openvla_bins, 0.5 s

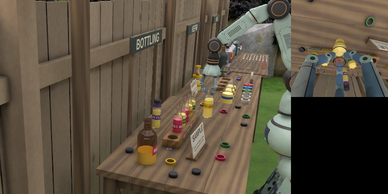R 351 -32 1880, -4 96 29, -67 19 -72, 24, tips 0 -20 145, 17 10 145, -17 10 145. Base. Camera 743, 4 -95 -30

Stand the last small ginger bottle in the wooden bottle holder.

74 91 59 128 128 128 18 128 128 128 128 128 128 128 128 128 128 128 128
